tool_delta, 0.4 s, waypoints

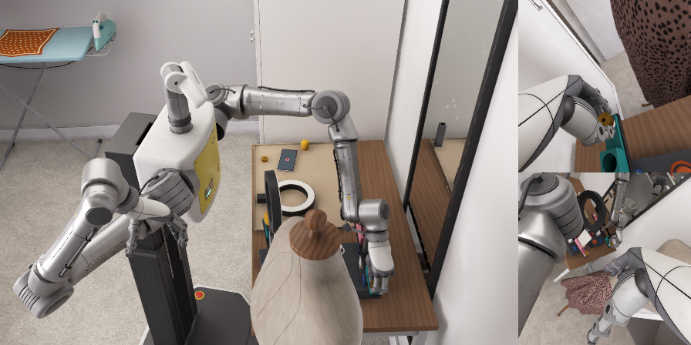R -281 945 844, -8 97 -21, 88 17 45, 104, tips 9 -10 133, 25 112 135, 7 113 135, -11 113 131. L 306 1363 1033, -3 100 1, -20 -1 98, 22, tips 16 -34 134, 25 -72 135, 7 -74 135, -11 -46 60. Base. Camera 1515, -2 65 76, 100 4 0

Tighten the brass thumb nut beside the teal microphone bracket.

R500500500t500500500i500500500m500500500r500500500 L505497500499500486502t500501499i500499500m500499500r500500500 B500500500
